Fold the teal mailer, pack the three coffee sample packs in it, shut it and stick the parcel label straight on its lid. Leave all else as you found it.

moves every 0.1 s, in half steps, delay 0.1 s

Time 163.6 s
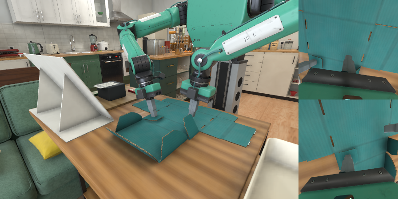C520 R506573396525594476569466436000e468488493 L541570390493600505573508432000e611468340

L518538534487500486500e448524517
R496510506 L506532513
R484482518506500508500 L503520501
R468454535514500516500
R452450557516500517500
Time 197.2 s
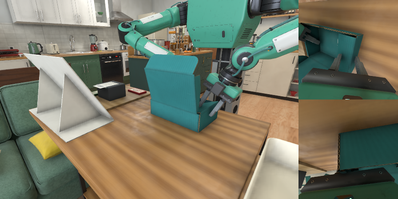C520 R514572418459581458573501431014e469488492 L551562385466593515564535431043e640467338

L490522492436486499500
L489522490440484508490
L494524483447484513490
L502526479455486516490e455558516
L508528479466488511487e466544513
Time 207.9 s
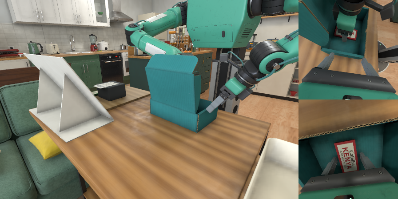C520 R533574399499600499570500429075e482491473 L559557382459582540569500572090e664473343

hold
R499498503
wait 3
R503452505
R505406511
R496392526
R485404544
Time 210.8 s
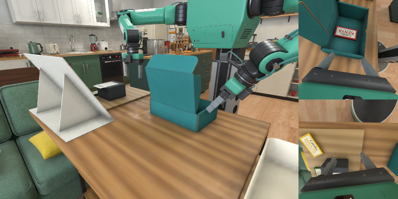C520 R475548474499600499586500449079e458461558 L559557383459582540569500572090e664472343

R425500581501484502500e530492579
R425498581501484502500e531496572
R425498581502486499500e531500567
R440498565502490499500e524500548
R465498538501494502500e514500526
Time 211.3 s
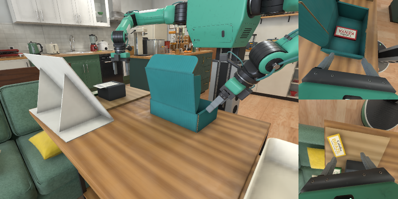C520 R454548496500600499592500462079e467459581 L558557383459582540569500572090e664472343

R486498517501496502500e504500509
R492498510501496502500e503500505
R491498513500496500500e503498505
R491498513e501492502 Le497500499
R494502507500496500500e497480493
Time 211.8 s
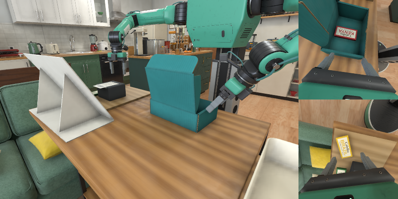C520 R449548501500600499594500466079e469459587 L558557383459582540569500572090e664472343

R500504500499494498500e487454473
R496500506500496500500e485420463
R488490517e493420470
R492490517e498454486
Re498486492
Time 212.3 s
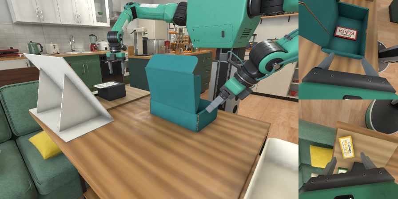C520 R446548503499600499595500468079e468445582 L558557382459582540569500572090e664472343

hold
hold
R496536500
R493572499e479538474
R495586498e480562476
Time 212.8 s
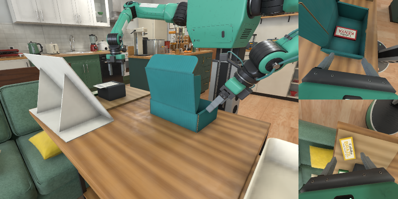C520 R445555503500600499595500468079e466447578 L559557383459582540569500572090e664472343

R496586502e486570484
R499570503e491558489
R502550504e494540492
R503526501e495520494
Re498508496
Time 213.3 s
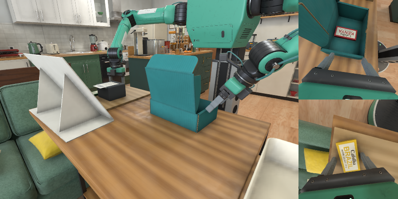C520 R445572503500600499595500468079e464459576 L558557383459582540569500572090e664472343

hold
R501498502500500500472
hold
hold
hold
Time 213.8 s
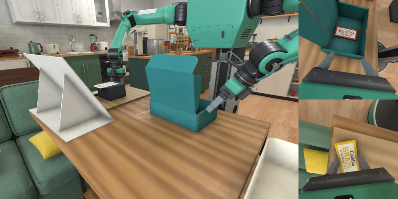C520 R445572503500600499595500468057e464460576 L558557383459582540569500572090e664472343

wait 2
R503498501501500502490
R503492501
R503460501500500500500e508494518
R502422499e515478528
R508402494e518476534
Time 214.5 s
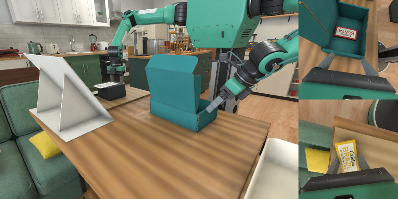C520 R445564503499600499595500468056e466457580 L558557383459582540569500572090e664472343

R517400485e516486530
R540428462500504500500
R563460436500510500500
R576486421502512499500
R579496418500514500500e464492422
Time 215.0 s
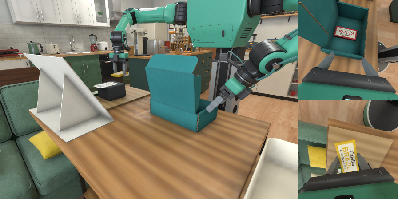C520 R457548490499600499593501463056e464455576 L558557383459582540569500572090e664471343

R580500419499514498500e465492415
R580498421497514499500e470500410
R579498422498516501500e473504402
R579500422500516500500e476504399
R578498420499514498500e481502392
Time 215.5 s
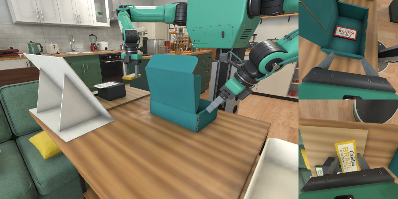C520 R477548471498600499587501451056e458454557 L559557383459582540569500572090e664472343

R580500419499514498500e488508387
R578500420498514501500e494512391
R577500423498514501500e502516389
R577498423497516499500e510514388
R576498421499516498500e513510390
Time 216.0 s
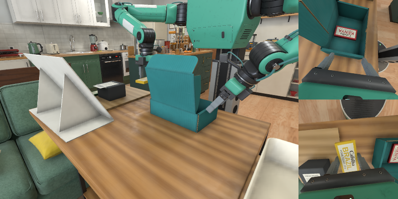C520 R498549449498600499580501439056e455456527 L559557383459582540569500572090e664472343

R578502420500514500500
R572502418498514501500
R569502415497512499500
R564502413497508499500
R562504410498504501500
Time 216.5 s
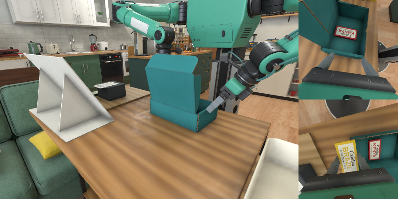C520 R518549426499600500571500430056e462460497 L559557382459582540569500572090e664472343

R560506411500502500500e554518402
R556516411e558522410
R549532416e558532420
R528560441
R503582468
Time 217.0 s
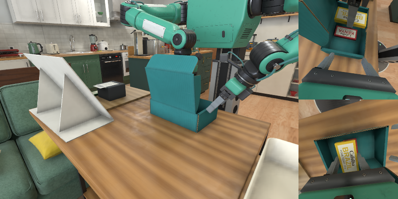C520 R534558401499600501570501428056e479469470 L559557382459582540569500572090e664472343

R493578490
R493562499498500501519
R497536503
R499510503
hold
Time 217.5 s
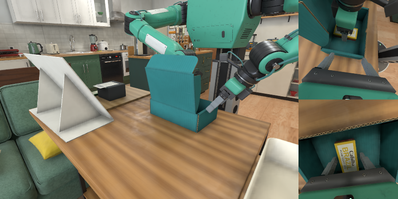C520 R533571399499600500570501428075e482478468 L559557382459582540570500572090e664472343

hold
hold
hold
R503456507
R502414514
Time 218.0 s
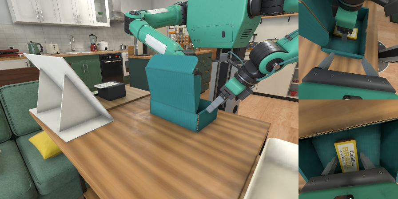C520 R533571399499600500570501428075e482478468 L559557382459582540569500572090e664472343

R493402532
R480416553
R465442573
R454470587
R446486593
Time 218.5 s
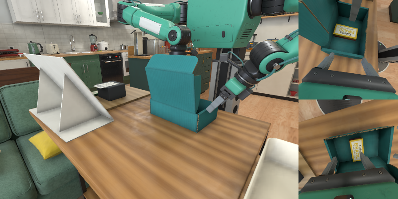C520 R528550412499600499570500429075e472464478 L559557382459582540569500572090e664472343

R443492592
R436496587e457482593
R427498575e464486594
R417498564500498500500e470484593
R410498553e478488587 Le497502499
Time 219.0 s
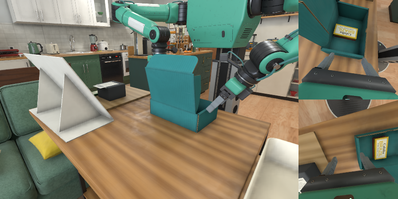C520 R509548434499600499570500429075e460459503 L559557382459582540569500572090e664472343

R404498544500498500500
R402500541502496499500
R401496539
R401498539501498502500
R399498538501498502500
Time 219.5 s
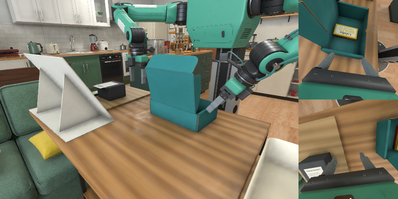C520 R483548445500600499572500431075e455457525 L559557382459582540569500572090e664472343

R400500537500496500500e499498551
R401500539500496500500e501496546
R403498538e501500537
R403498538501498502500e502506534
R400498537501496502500e503500530
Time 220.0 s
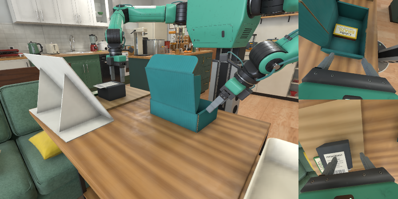C520 R455548454499600499574500433075e455456540 L558556382459582540569500572090e664472343

R401500539
R402496536500498500500
R403500538500498500500
R404498535499496503500
R415496530499496503500
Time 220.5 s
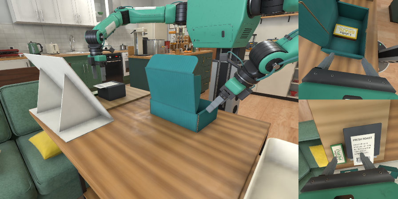C520 R427549463500600499576500435075e455458546 L558557383459582540569500572090e664472343

R433498526
R463498515
R489498505
hold
hold
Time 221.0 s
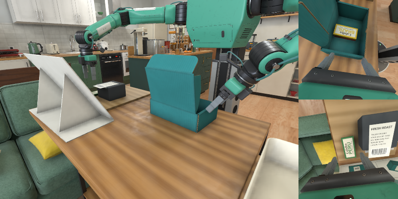C520 R415549467499600499577500436075e456460547 L558557383459582540569500572090e664472343

hold
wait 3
R502532499e497510479
R501568497500502500500
R501584497
R500582500500502500500
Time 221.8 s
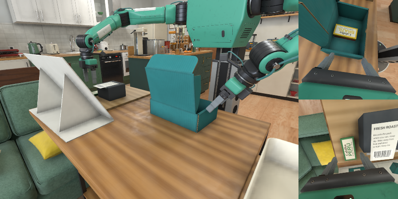C520 R415558467499600499576500435075e455465542 L559557383459582540569500572090e664472343

R503566501
R500578504503502503476
R501580506
hold
R488510499499500498507
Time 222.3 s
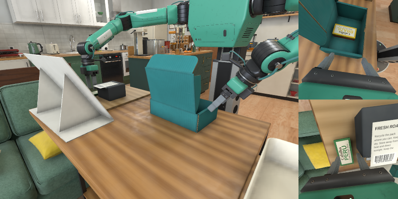C520 R418562464504600493577492436051e456469541 L560557383458582540569500572090e663472343

hold
L495496503
hold
hold
R495494503510502513515
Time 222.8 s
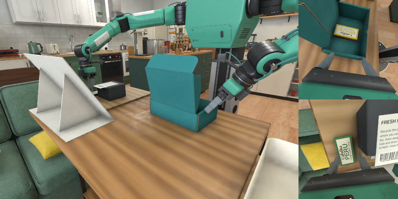C520 R415564463506599492576490436058e455469542 L558557382459582540569500572090e664472343

R481502498518502516500
R485506496514500511500
R496510500
R502518504
R503524503
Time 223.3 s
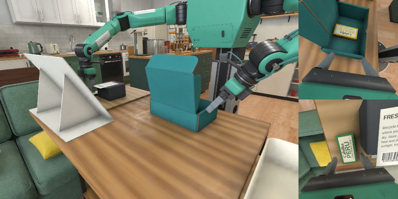C520 R413565463498600502576503435073e455468537 L558557382459582540570500572090e664472343

R503524501
R500518500
hold
R501502502
R503498501498500501477
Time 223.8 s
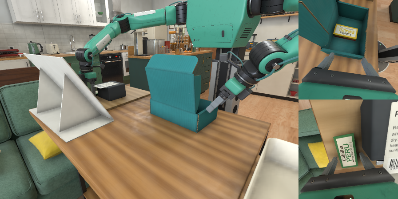C520 R413570463498600501576503435073e455471535 L558557383459582540569500572090e664472343

hold
R501498502500500500500
hold
hold
hold
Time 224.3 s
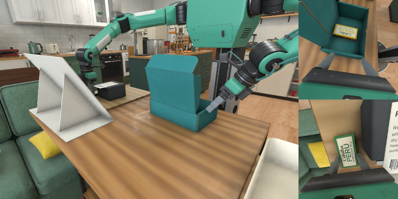C520 R413570463497600501576503435056e455471535 L558557383459582540569500572090e664472343

R503498501500500500510
hold
hold
hold
R501504502499500498500
R501510502498500496500
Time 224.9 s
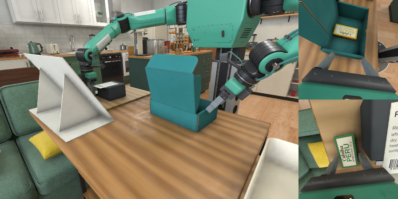C520 R413570463497600501576503435066e455471535 L558557383459582540569500572090e664472343

R501510502498500496484
R501504502
hold
hold
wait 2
R501458502500500500490e498478505
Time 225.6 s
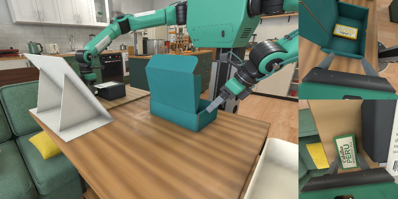C520 R413572463500600500576500435056e456473535 L559557383459582540569500572090e664472343

R498416501e497456517
R498392501e497448521
R507394501e499450522
R535410490499502498500e499454518
R568436480
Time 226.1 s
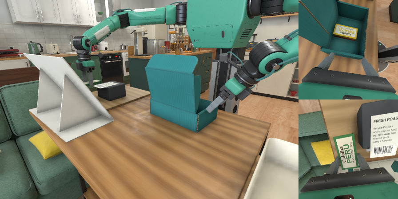C520 R414550463499600500576500435055e455459542 L559557383459582540569500572090e664471343

R589468474500502500500
R603490470500502500500
R608502468500502500500
R607504469499502498500e498494477
R605504469499504498500
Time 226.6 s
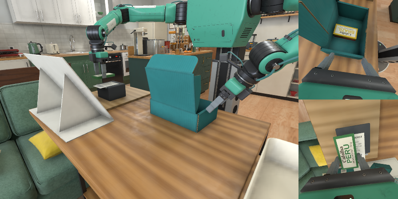C520 R437544456499600500575501434055e455456543 L559557383459582540569500572090e664471343

R605504469
R607504469500502500500
R606502467500502500500
R607502469499502498500e501500445
R607504469499502498500
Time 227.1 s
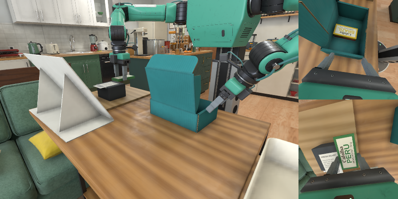C520 R466545448499600500573501432055e455455534 L559557383459582540569500572090e664471343

R605502469500504500500
R605502469
R605504469499502498500
R604504468499502498500
R603504461e518510415
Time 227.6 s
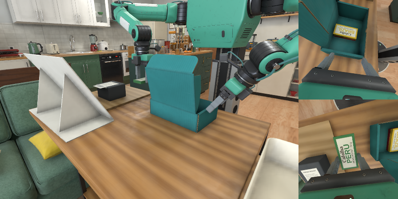C520 R495547439500600500571500430055e456456517 L559557383459582540569500572090e664472343

R595504452500502500500e526510404
R583506436e531514400
R569506420
R558506412
R552508408
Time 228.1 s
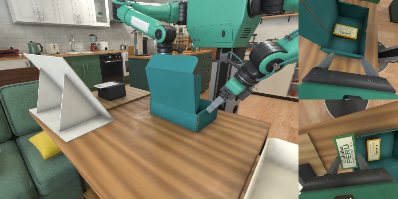C520 R521549421500600501570501429055e467461486 L559557382459582540569500572090e664472343

R547514406
R540522411
R524550432
R505572458
R494572483
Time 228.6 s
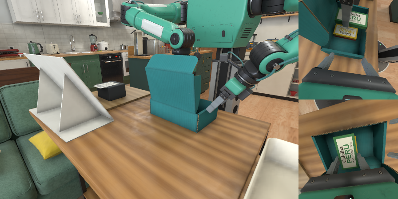C520 R531558398500600501570501429055e480471469 L559557382459582540569500572090e664472343

R492556497498500501519
R496530502
R499510503
hold
hold
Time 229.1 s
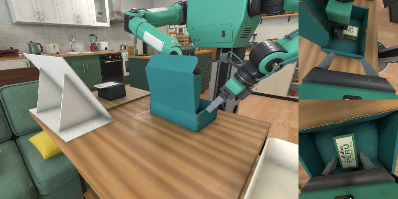C520 R531568397500600500570500429074e482476468 L559557383459582540570500572090e664472343

hold
hold
hold
R500498504
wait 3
R503466507
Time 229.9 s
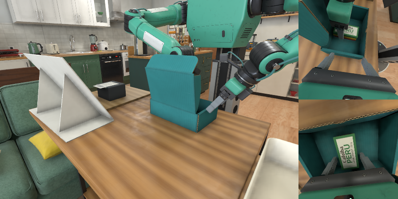C520 R530568397500600500570500429074e482476468 L559557383459582540569500572090e664472343

R507432510
R509414511
R512412512500504500500
R511412515500516500500e490446507
R511412515500532500514e492446506
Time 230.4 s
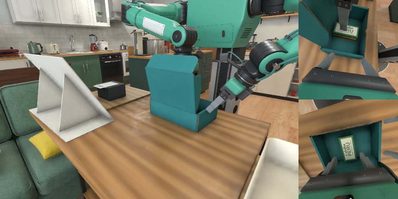C520 R533549399500600500568500427074e479466470 L559557383459582540569500572090e664472343

R511412515499548498500e494448507
R512412516499558498500e493454510
R512410516500562500500e494452511
R509410516500562500500
R502414508500562500500
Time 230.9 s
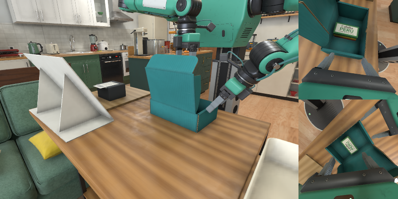C520 R535525403500600500525500403088e476451473 L559557383459582540570500572090e664471343

R491414495500562500500
R473430479499562498500
R455444464499562498500
R444464451500562500500
R439480444500562500500
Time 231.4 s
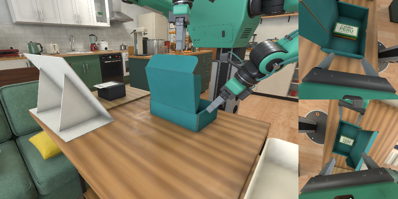C520 R528506397500600500467500406088e477440475 L559557383459582540569500572090e664472343

R436488442500562500500
R436490442498558501500 L499498503
R437496443498536501500 L490504507
R437502443 L482510508
R440516446 L487516506
